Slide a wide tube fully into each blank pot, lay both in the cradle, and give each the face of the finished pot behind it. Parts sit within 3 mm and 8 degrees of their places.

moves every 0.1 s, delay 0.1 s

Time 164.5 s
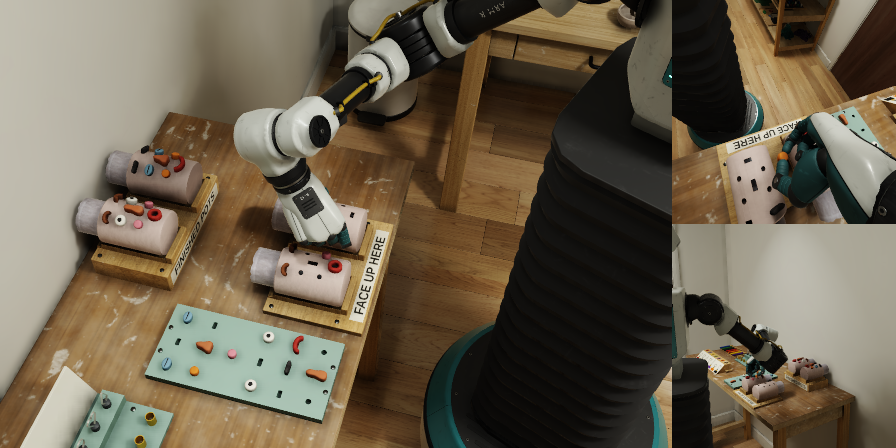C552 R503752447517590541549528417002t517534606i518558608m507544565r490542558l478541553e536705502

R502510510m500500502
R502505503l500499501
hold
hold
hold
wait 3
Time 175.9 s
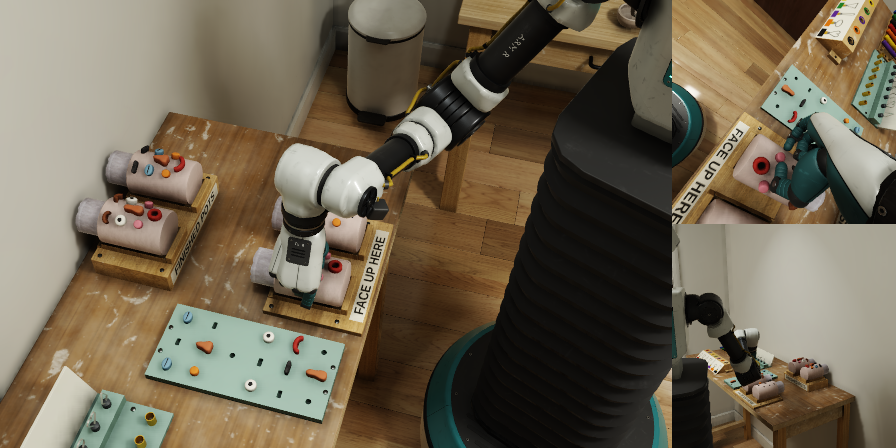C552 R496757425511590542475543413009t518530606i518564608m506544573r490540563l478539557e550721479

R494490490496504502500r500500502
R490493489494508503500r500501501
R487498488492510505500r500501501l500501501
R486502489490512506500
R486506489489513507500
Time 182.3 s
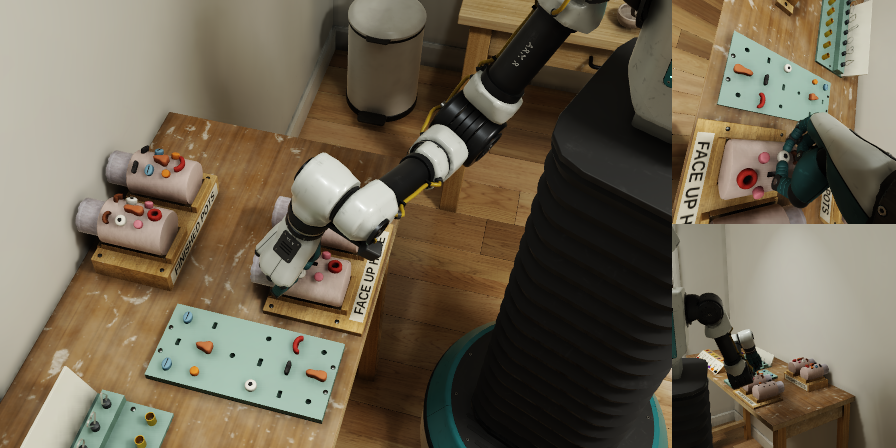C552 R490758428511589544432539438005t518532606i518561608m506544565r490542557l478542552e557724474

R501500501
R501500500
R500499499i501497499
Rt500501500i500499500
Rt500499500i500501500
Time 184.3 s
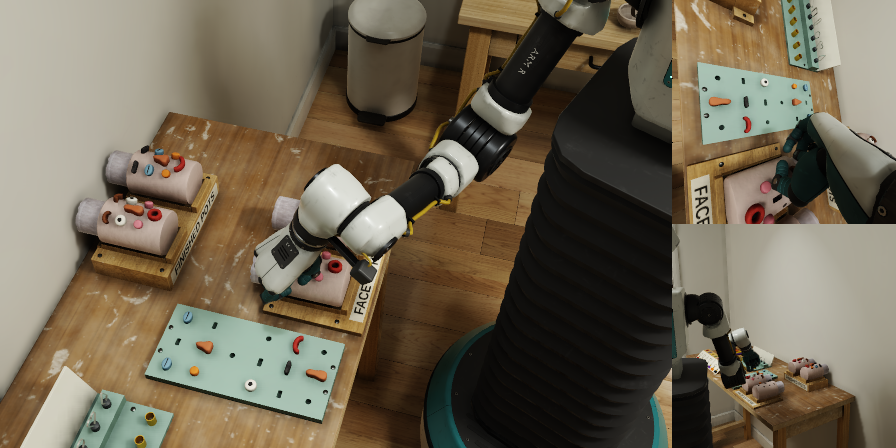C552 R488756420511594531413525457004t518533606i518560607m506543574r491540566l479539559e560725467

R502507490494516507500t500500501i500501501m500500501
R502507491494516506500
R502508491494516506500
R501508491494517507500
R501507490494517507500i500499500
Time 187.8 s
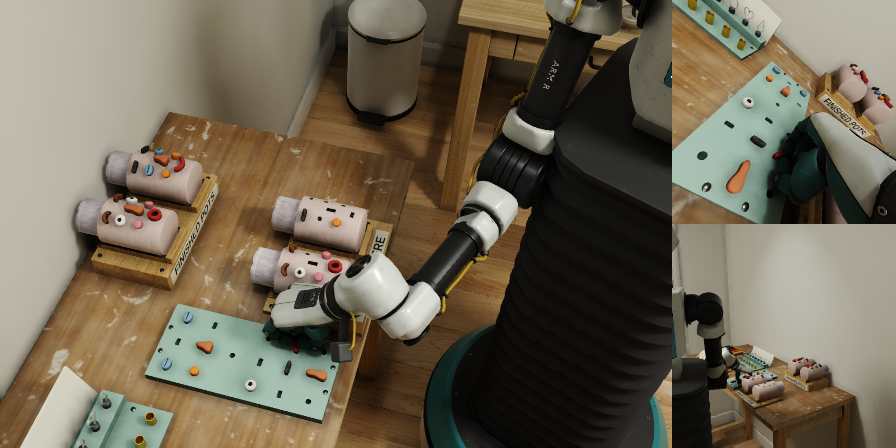C552 R488776406495600501403495526000t518536607i518557608m506543574r490540566l479539559e574727455

Rt500500498i500497498m500500499r500500499l500501499
Rt500502498m500500497r500500497l501500497
Ri501497499l501501497
Rt501503499m500500497r500500497
Ri501497499m500500497r500500497l501500498
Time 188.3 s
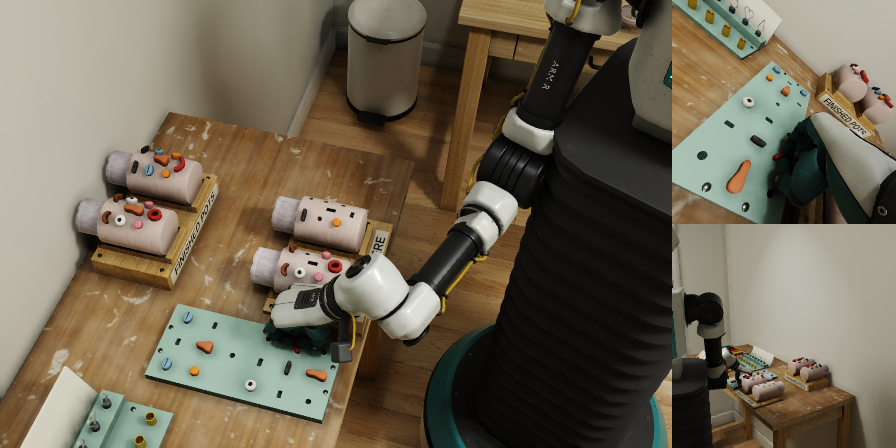C552 R488776406495600501403495526000t517536605i519555607m506543572r490540563l479539557e574727454

R501495500i500497499m500500497l500500498
R501491500t500503499m500500497r500500497l500500498
R501487500m500500497l500501498
R502485500500498500500t500504499m500500497r500501498
R503483503502495497500
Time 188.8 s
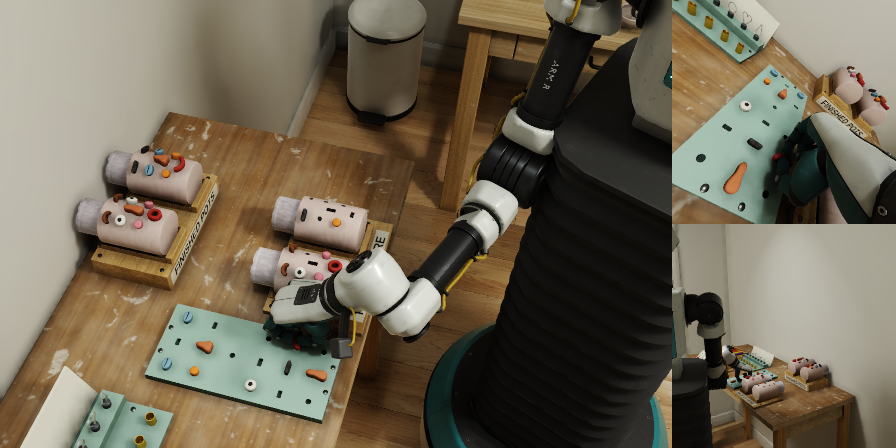C552 R488772406495600501403495525000t518536606i519555608m507544567r490540559l479540553e574727455

R503481506503491494500i501496499m500501498r500501499l500501499
R503481509504487492500
R504484510504484491500
R505485510504483491500
R506486510504483490500t501504498i500497498r500501499
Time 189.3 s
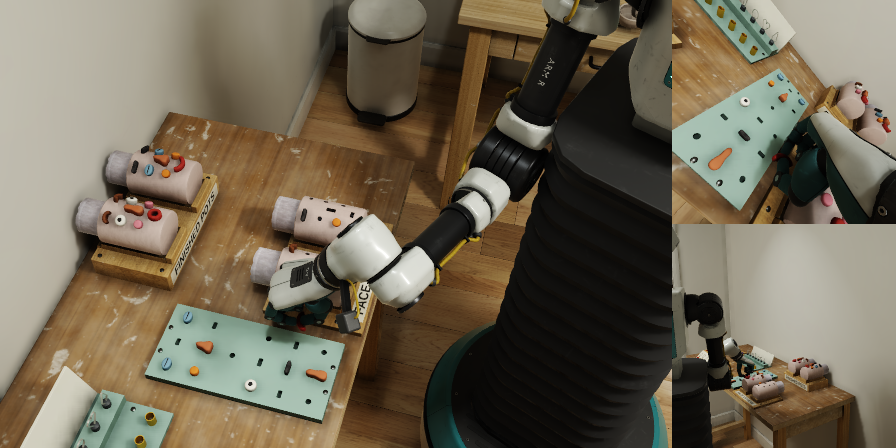C552 R490765410505600506400505507000t517536606i519555608m507544564r490541558l478541552e571727459

R506486511505484490500
R505485510505484490500
R505485510504483490500
R505485510504483490500
R505486510505483490500
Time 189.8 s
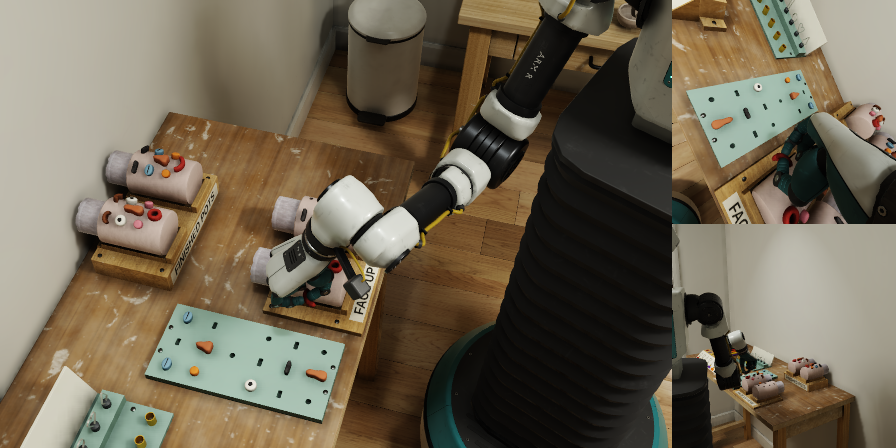C552 R493757416520596519406525475000t518536606i519555608m507544564r490542557l478541552e564726465

R505486509504484491500
R506486509504484491500
R506487510503483491500
R506489510501483492500
R506492510500482493500
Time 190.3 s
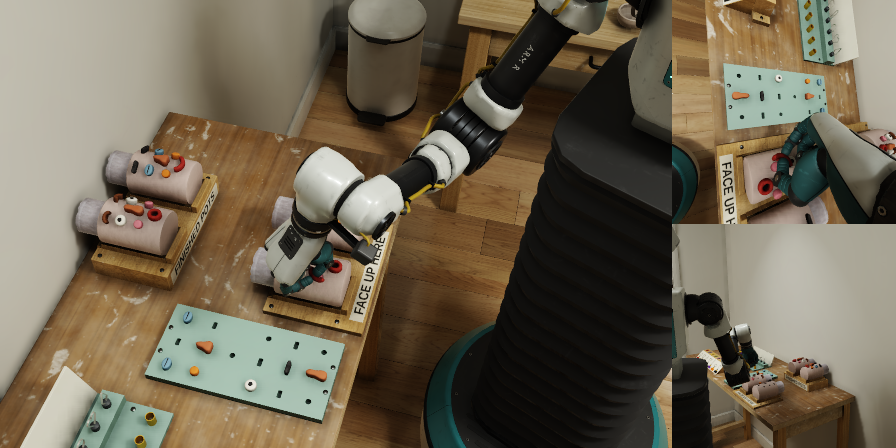C552 R496751422528590533423541451000t518536606i519555608m507544564r490542557l478541552e556724469

R506493510498482494500
R506494510497481495500
R506494510497481495500
R506494509496482494500
R506494509496482494500
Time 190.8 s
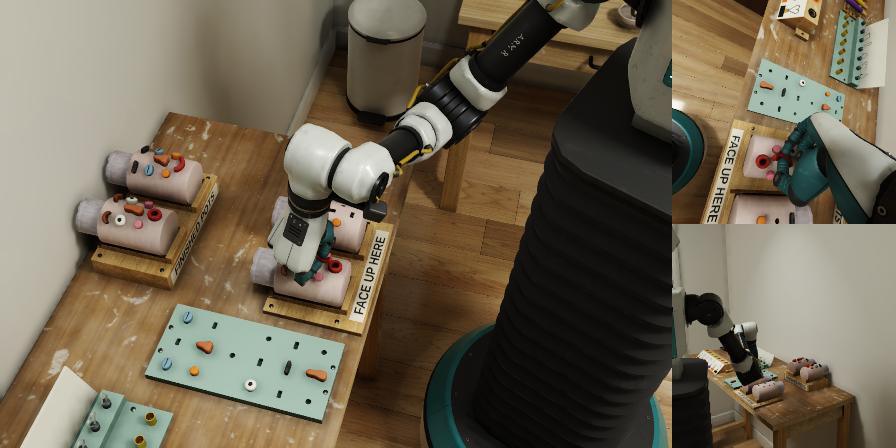C552 R498748428524589538449545427000t518536606i519555608m507544564r490542557l478541552e550721480

R507495509497481495500
R507495509497481495500
R506495509497482494500
R506494510496482494500
R506494510496481495500
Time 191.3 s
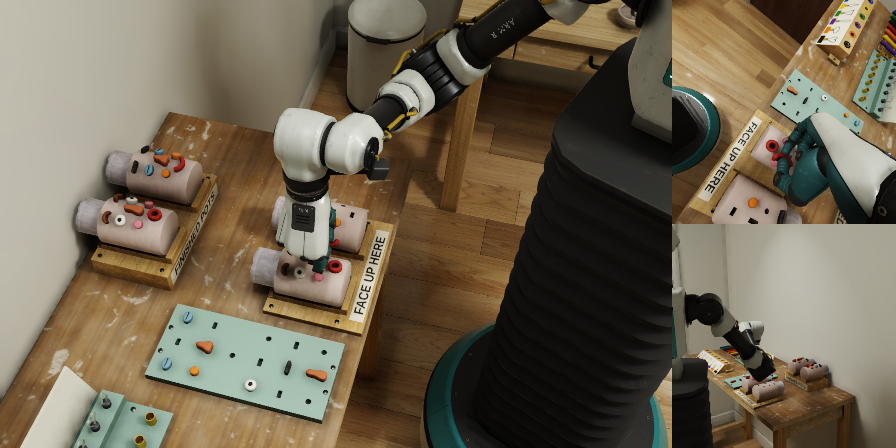C552 R501746433520589541481544412000t518536606i519555608m507544564r490542557l478541552e543714493

R506494510497481495500
R506495509497482494500
R506496510496482495500
R506497510494482495500
R506499510492483496500
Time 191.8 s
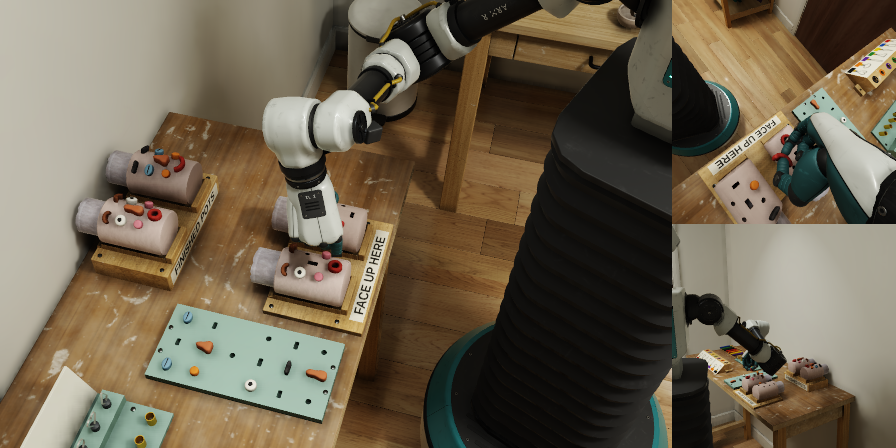C552 R504744438513591540517538409000t518536606i519555608m507544564r490542557l478541552e538706502

R506501510491484496500
R506502510490484496500
R505502510490483496500
R505502510490483497500
R505502510490484497500
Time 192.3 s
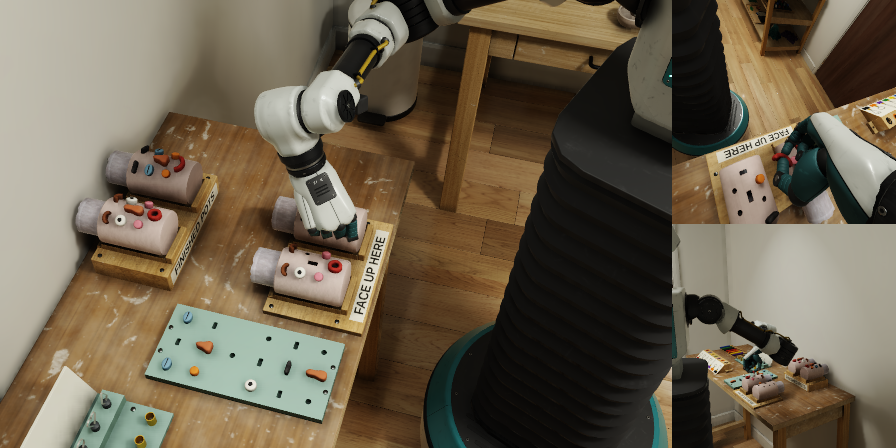C552 R506746444509596528547520414000t518536606i519555608m507544564r490542557l478541552e534695514

R505502510490484496500
R505502510490484496500
R505502510490483496500
R505502511490483497500
R506502511490483497500
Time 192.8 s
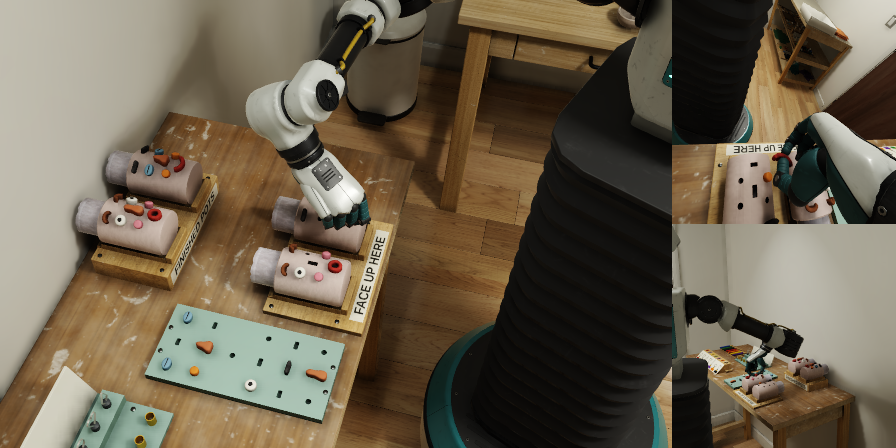C552 R508748449510599512571502430000t518536606i519555608m507544564r490542557l478541552e531686519

R505502510490483497500
R505502510490483496500
R505503510490484496500
R504506509492487497500
R503510506494490498500
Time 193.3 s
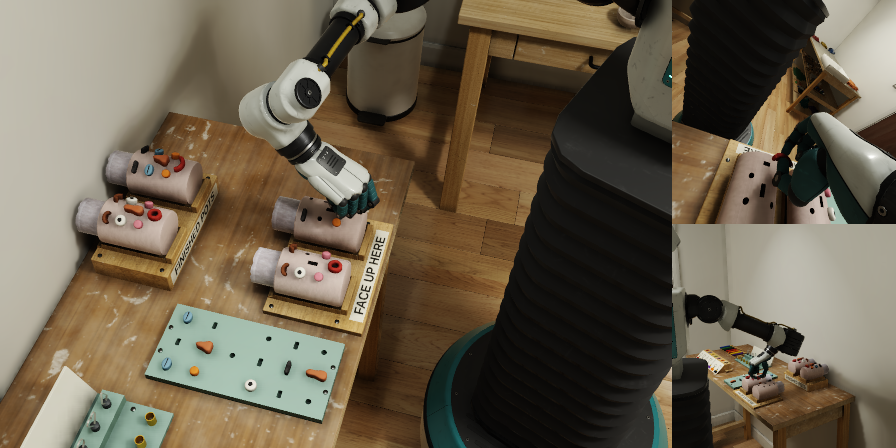C552 R511750454514599497588486455000t518536606i519555608m507544564r490542557l478541552e531685520

R502511503497494499500
R502510500
R501505499501499500500
hold
R501499500500500500500
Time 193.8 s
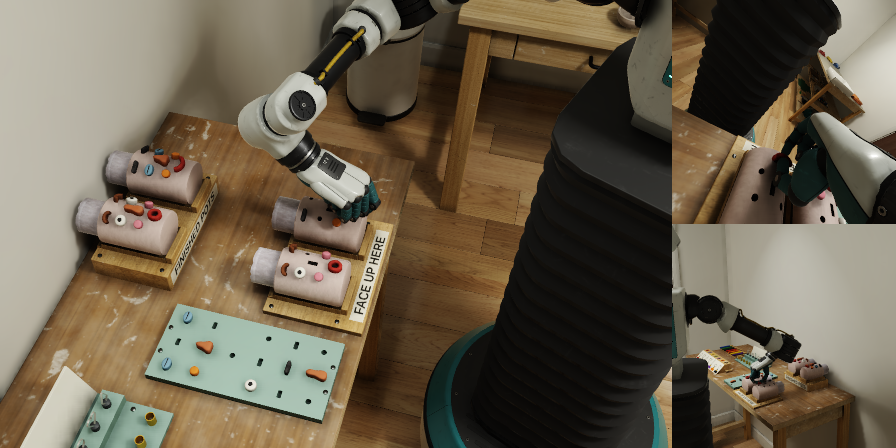C552 R511755455516599494591483462000t518536606i519555608m507544564r490542557l478541552e534691518

hold
hold
R501500499501499500500
R501502499502499500500
R501503498
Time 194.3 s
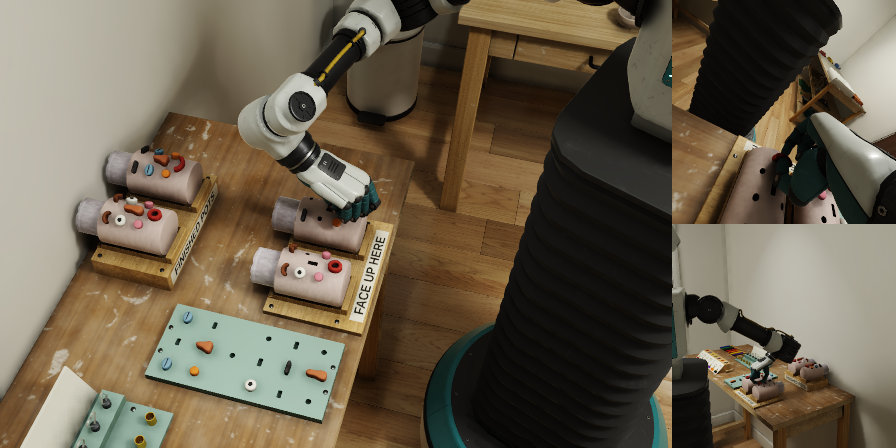C552 R512755455516599495591483463000t518536606i519555608m507544564r490542557l478541552e534692517

R500503499501500501500
hold
hold
hold
R501500500
R501501499
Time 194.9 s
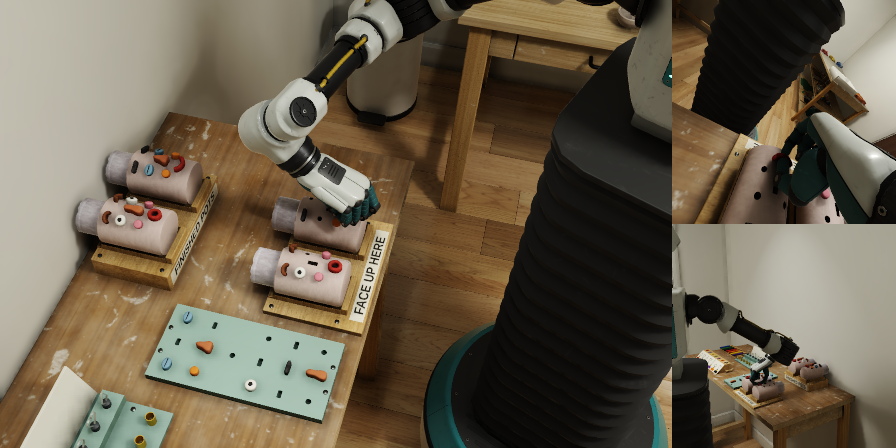C552 R511757455515599496591484463000t518536606i519555608m507544564r490542557l478541552e535694516

R500500499
Rt501502499
R500499500t500501500i500499500
Rt500499500i500501500
Rt500497500i500503500
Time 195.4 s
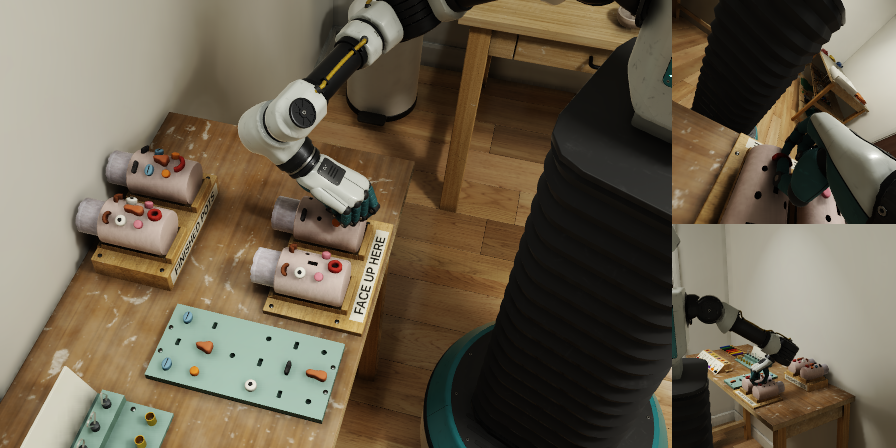C552 R511757455515599496591484463000t518536606i519556608m507544564r490542557l478541552e535695516

Rt500496500
Rt500497501i500502500
R501498499t500498501
R501494499t500498501
R501490499
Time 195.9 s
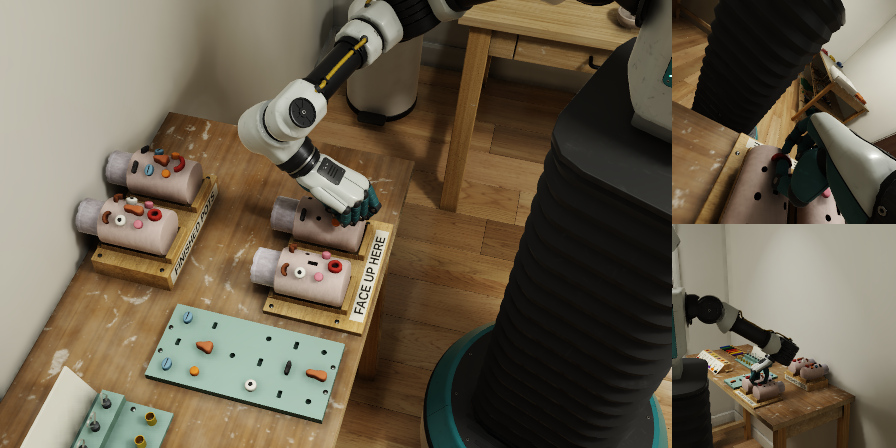C552 R511757455515599496591484463003t518533606i519559608m507544564r490542557l478541552e535694516

R501488500t500501500i500502499m500499503r500500502l500499502
R501487500m500500506l500499504
R501482499m500500506r500498506
R501477499m500500506r500499504l500500503
R501479499r500501503
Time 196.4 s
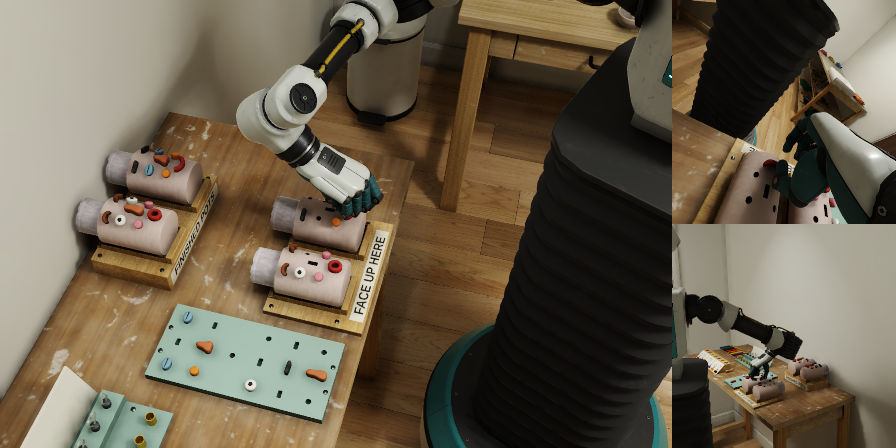C552 R511750455515599496591485463004t518533606i519561607m507544570r490541562l478540556e532688519

R501485499m500500503r500500502l500500502
R501491499r500499503
hold
Rl501499502
hold
Rl501499501
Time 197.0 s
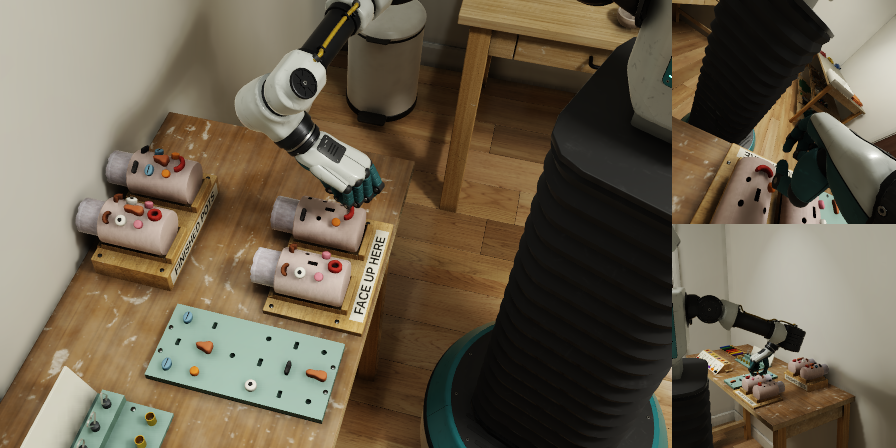C552 R511745455515599496591484463004t518534606i519561607m507544574r490540566l478540559e529681521

B502502497
B507506491
B512511484
B517516477
B522520471
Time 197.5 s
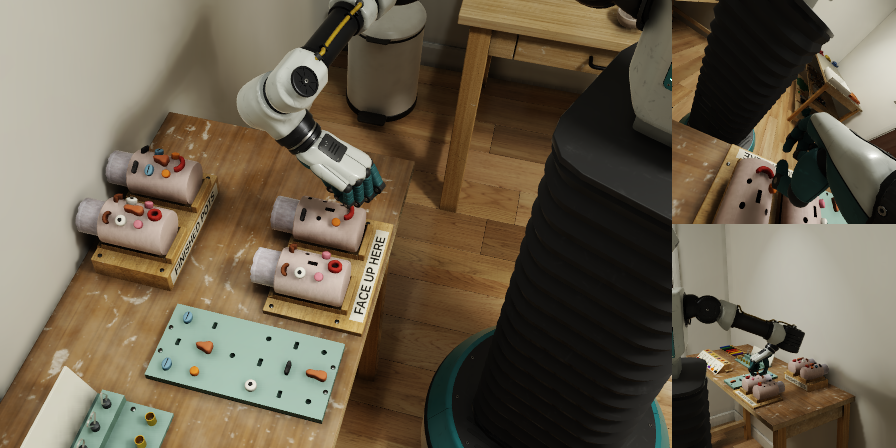C552 R512745455515599495590484460004t518534606i519561607m507544574r490540566l479539560e531681520

B527524464
B532528459
B536532453
B540535448
B543537444
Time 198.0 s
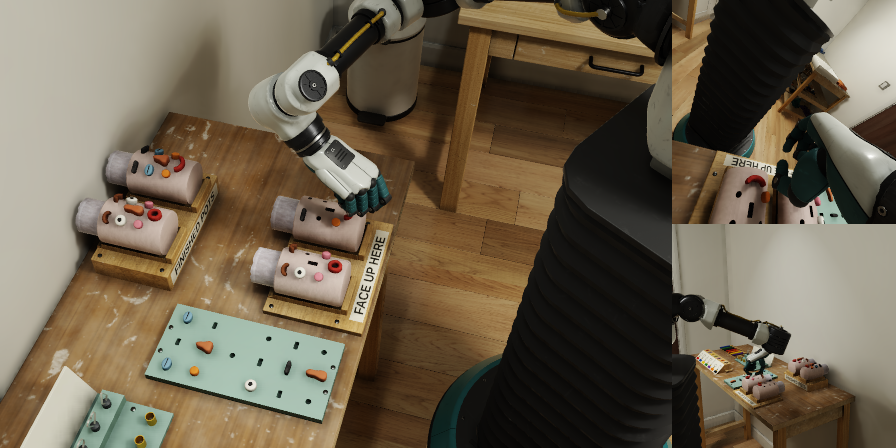C552 R514745450514599493583484447004t518534606i519561607m507544574r490540566l479539560e543681512

B546539440
B550541436
B553544432
B554545431
B555546429
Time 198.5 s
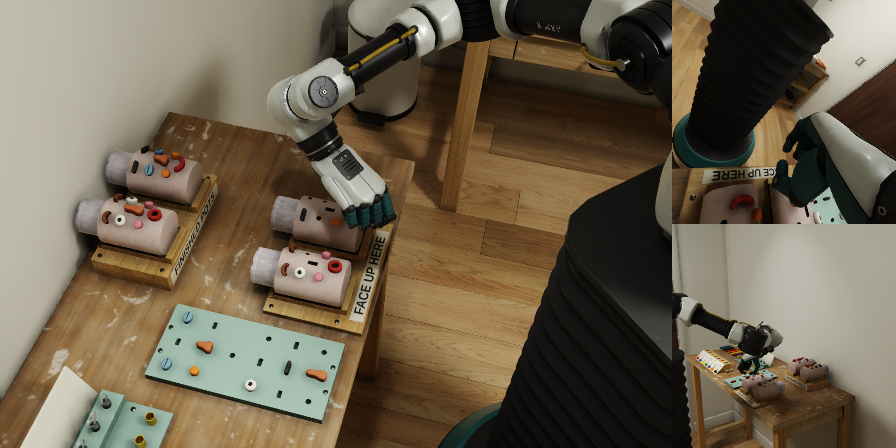C552 R517745443512599490568484429004t518534606i519561607m507544574r490540566l479539560e558681497

B556546428
B557547427
B557547426
B555546429
B555546429
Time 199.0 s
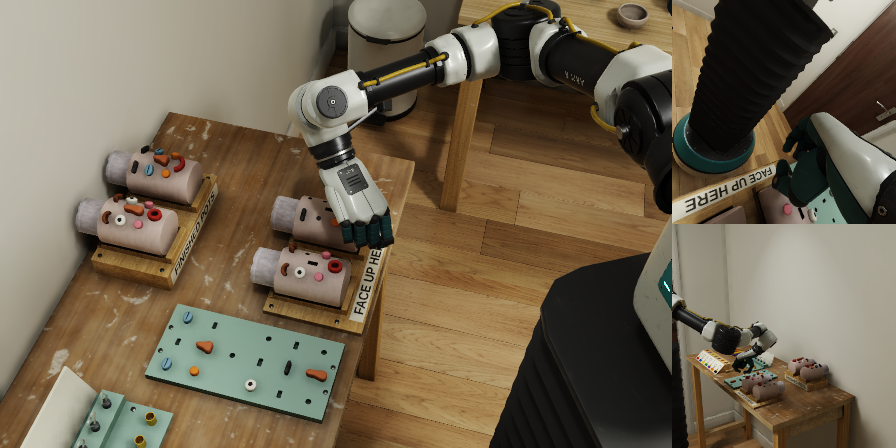C552 R517745433509599487546484413004t518534606i519561607m507544574r490540566l479539560e572681475

B554545431
B551542435
B549541437
B545538441
B542536445
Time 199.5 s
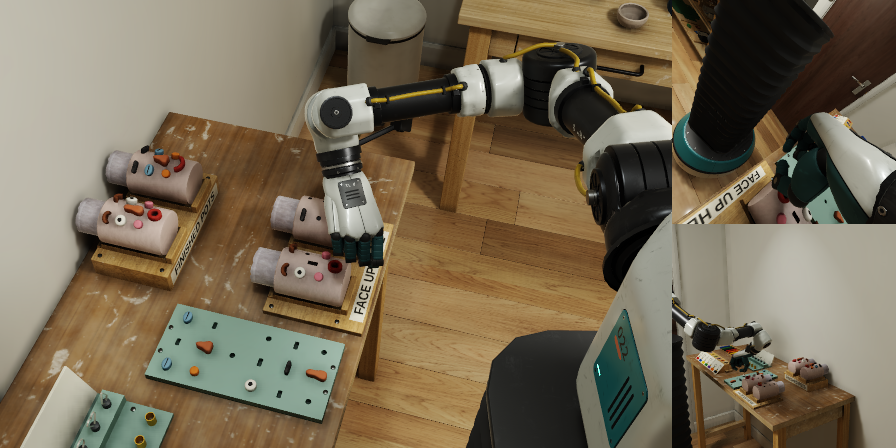C552 R515745425506599485524484404004t518534606i519561607m507544574r490540566l479539560e579681451

B538533450
B533529456
B530526461
B525522467
R501499499 B520519473
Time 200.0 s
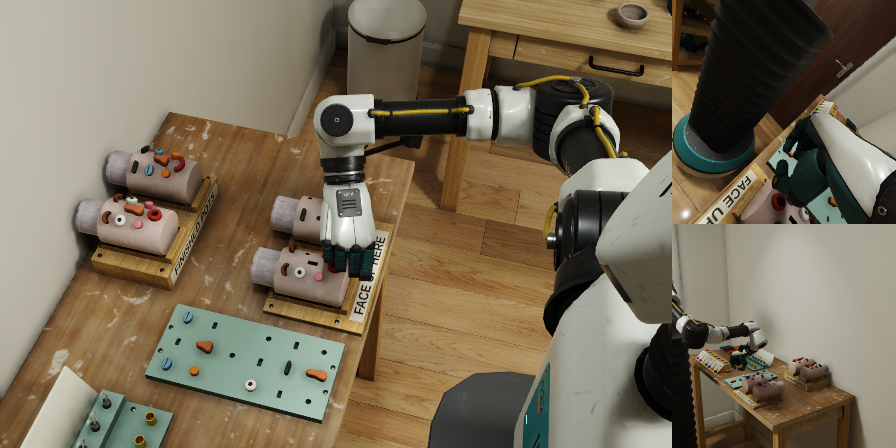C552 R513745420503599485507484401004t518534606i519561607m507544574r490540566l479539560e580681434

B515514480
B510509486
B505505493
hold
hold
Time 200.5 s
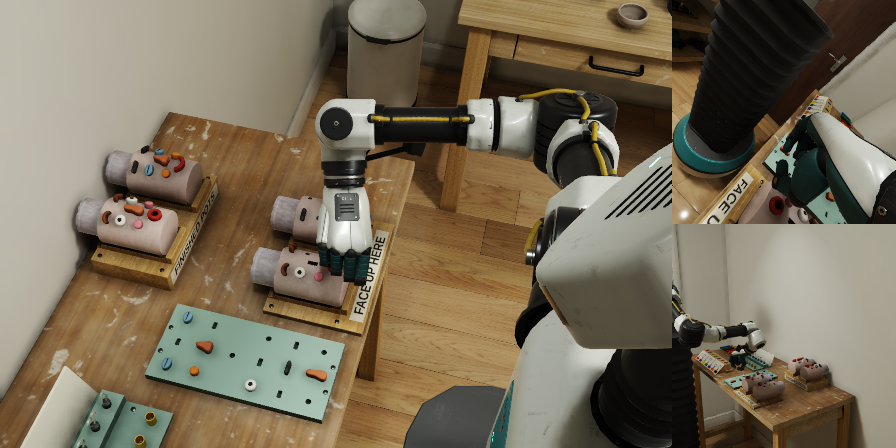C552 R512745419503599484501484401004t518534606i519561607m507544574r490540566l479539560e580681428

hold
hold
R499498498
hold
hold
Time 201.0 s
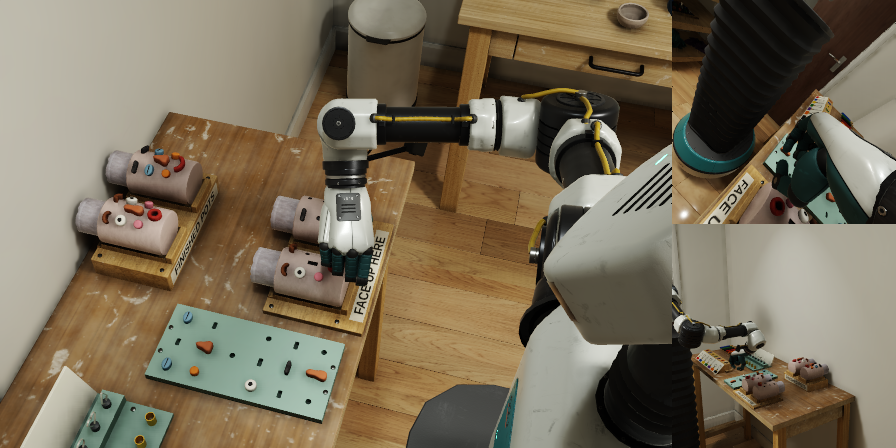C552 R512745419502599484501484401004t518534606i519561607m507544574r490540566l479539560e580681428

hold
R497503494501502500500t500498500i499501500
R493508487502503500500
R488515478504506500500
R483521471505509500500
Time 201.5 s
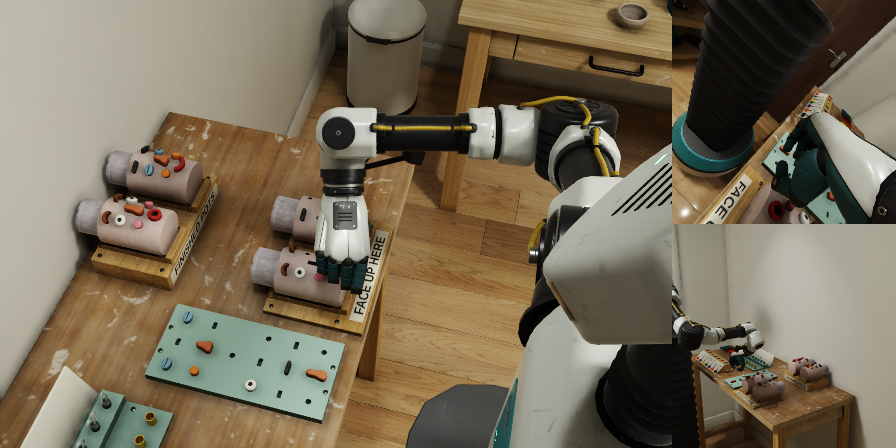C552 R510747415502599486498486401006t518532606i518562608m507544574r490540566l479539560e580684426

R480526466505510500500
R479527465506510501500
R479526465506510501500
R480526467506510500500
R483526473505508500500
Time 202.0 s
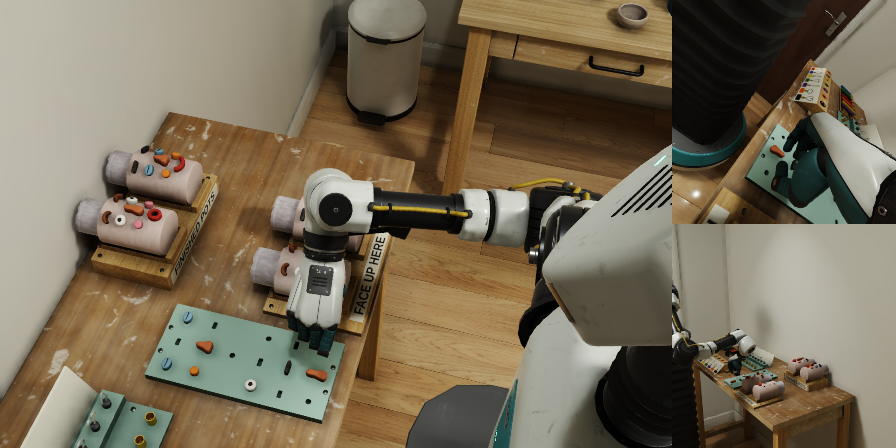C552 R500762399500600495480496402006t518532606i518562608m507544574r490540566l479539560e578706411

R487525480504506500500
R494519489
R498512496501501501500
hold
hold
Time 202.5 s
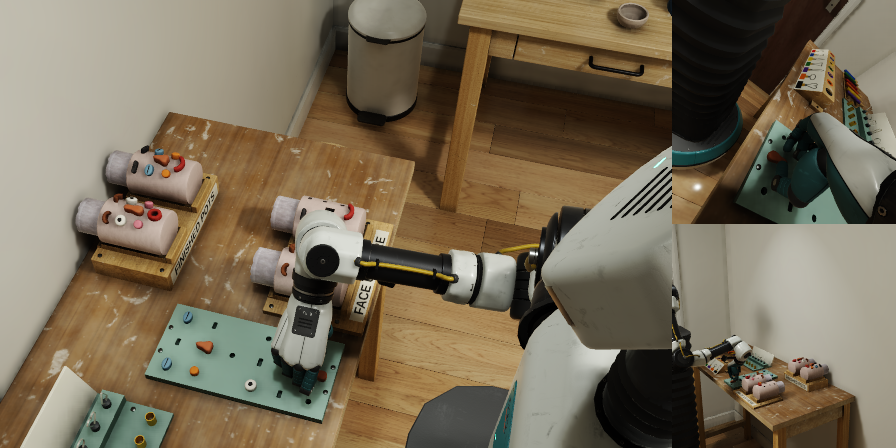C552 R495772392500600500473500404006t518532606i518562608m507544574r490540566l479539560e574720394

R500499499
hold
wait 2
R499503499
R499507499
R499507499500499500500
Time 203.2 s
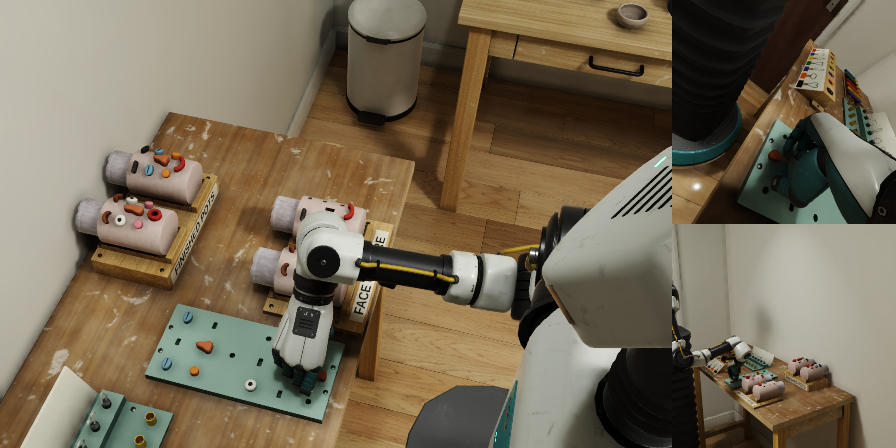C552 R495773392500600500473500404006t518532606i518562608m507544574r490540566l479539560e574720393

R499504500
hold
hold
Rt500505500i501495500
hold
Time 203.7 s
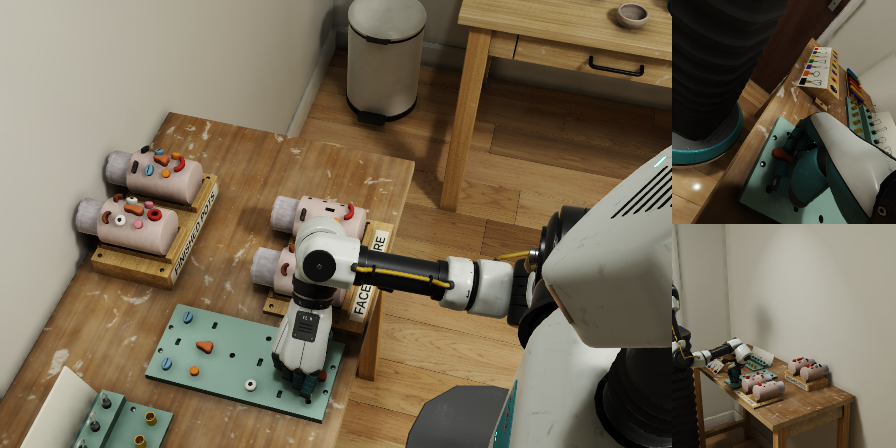C552 R495775392500600500474500403006t518532606i518562608m507544574r490540566l479539560e573721392

Ri501495500
Rt500499499i500499499
Rt500501498i500497498m500500498r500500498l500500498
Rt500502498m500500497r500500497
Rt501504499m500500497l501500497
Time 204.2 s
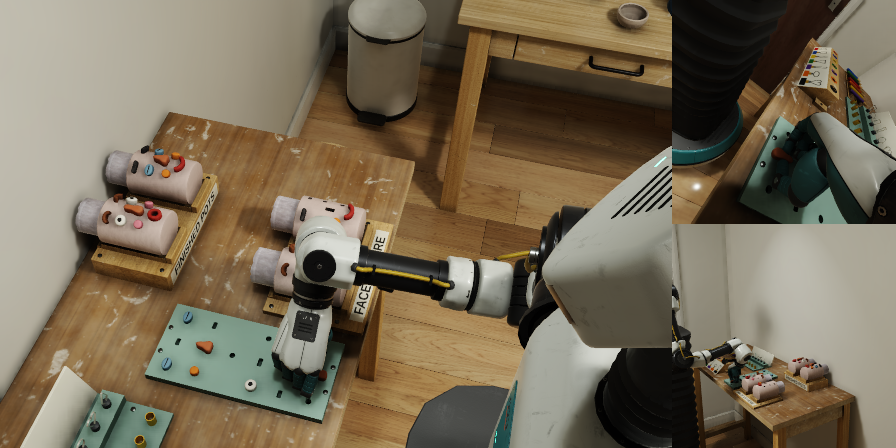C552 R495775392500600500474500403002t517534606i518558608m507544574r490540565l479539559e573721392

Ri501497499m500500497r500500497
Rm500500497r500500497l501500497
R500495499m500500497r500500497
R500491499i500496498m500500497r500500497l500500498
R499488499m500500497r499501498l500501498
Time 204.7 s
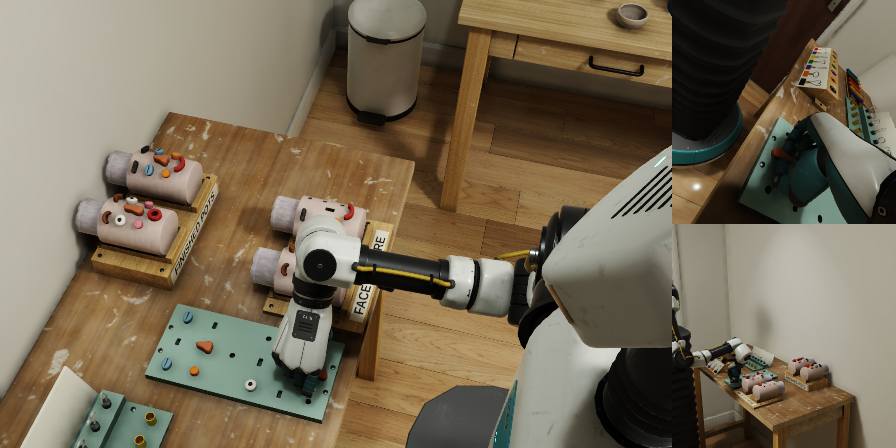C552 R495774392500600500474500403001t518535606i519558608m507544568r491540560l479539555e573721392

R499486501500500499500
R499479509
R498472520499499499500t500504498m500501499r500501499l500501499
R497468531499499499500
R497468538499499498500
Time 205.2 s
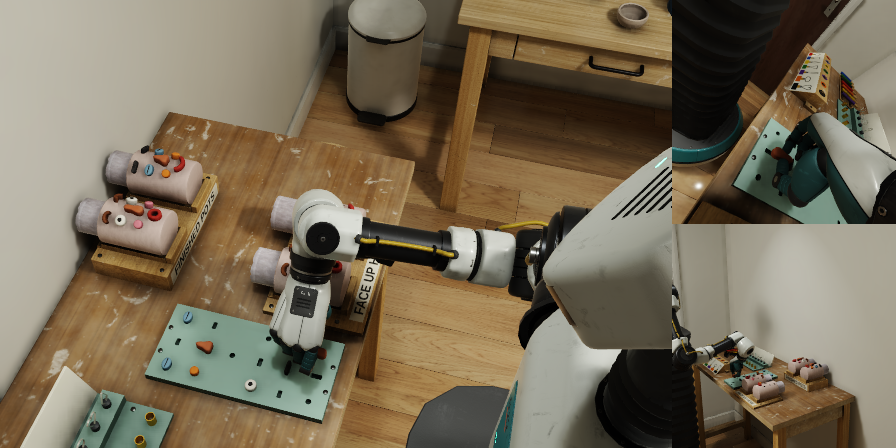C552 R495764398501600499475500403001t518535606i518558608m507545565r490541558l479541553e574716400

R498471542
R498475544498500500500
R498480546498501501500
R499486547498502501500
R500496538498502501500
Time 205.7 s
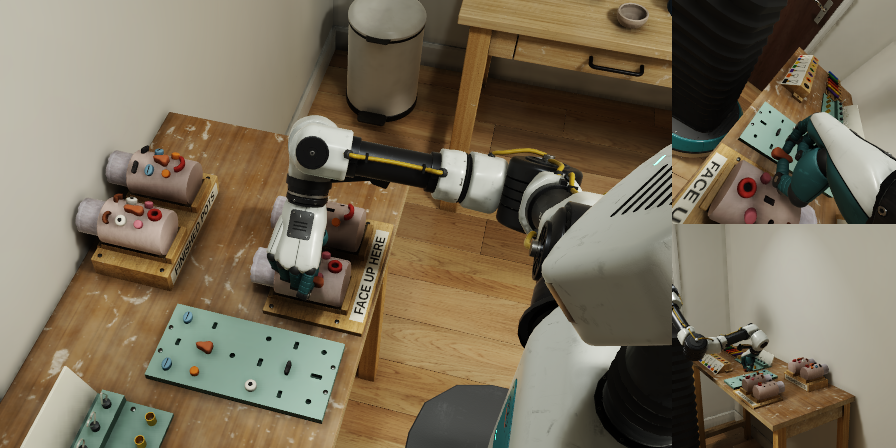C552 R494751421501600497475497403001t518535606i518558608m507545565r490541558l479541552e570700418

R500503527
R500507514500501501500
R499508504
R500505499
hold
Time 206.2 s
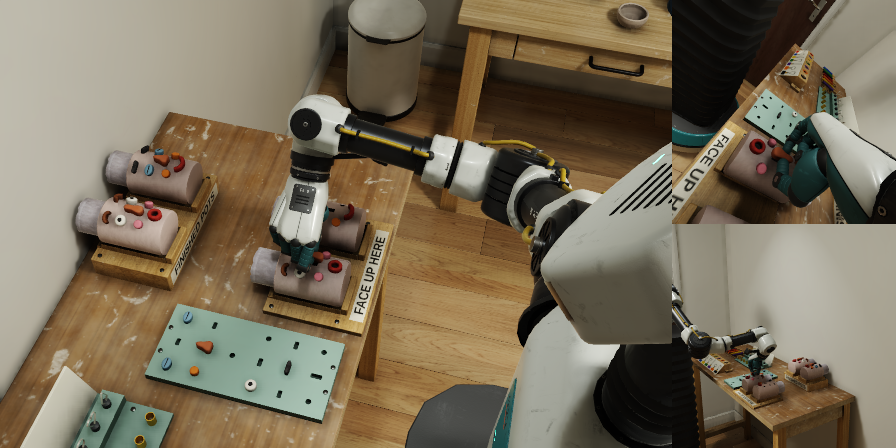C552 R494754432500600495472495404001t518535606i518558608m507545565r490541558l479541552e565699419

hold
R500501499
R499503499500501500500
R499503499
R500502499
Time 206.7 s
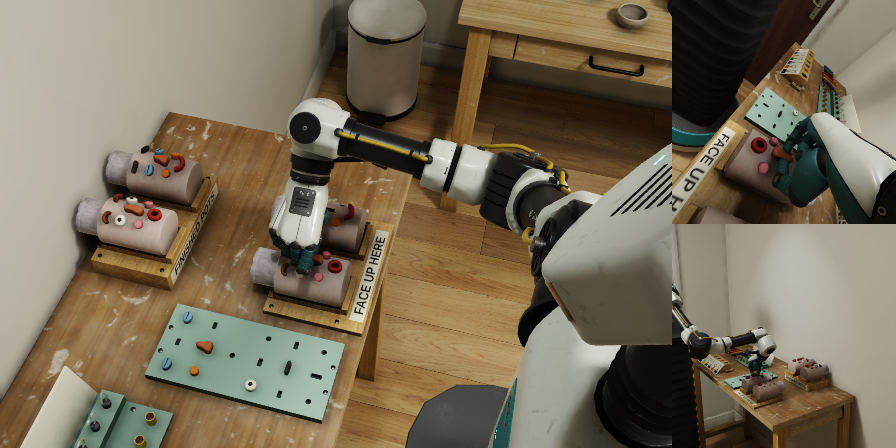C552 R494756432500600495472495404001t518535606i518558608m507545565r490541558l479541552e565700419

R500501499
hold
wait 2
R500499499
R500500499t500502499i500497499r500501499
R500500498t500501500i500499500r500501500
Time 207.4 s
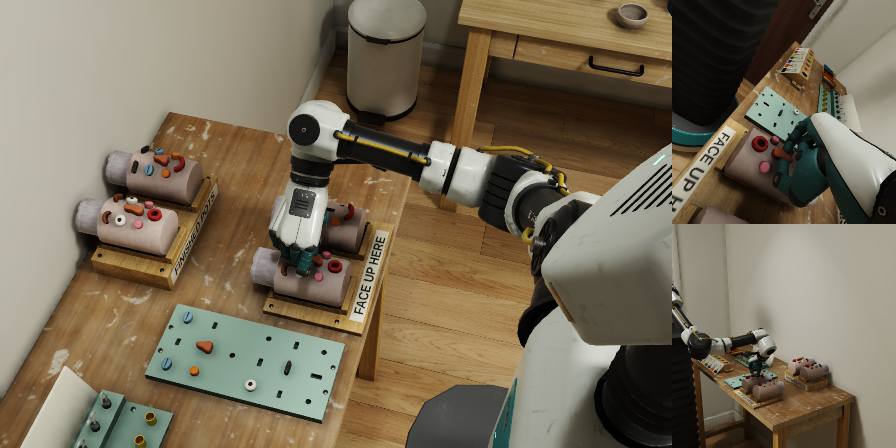C552 R493757432499600495472495404001t518535606i518558608m507545565r490541558l479541552e564700418

Rt500499500i500501500r500499500
Rt500497501i500503500r500499500
hold
Rt500499500
Rm500499503r500500502l500499502
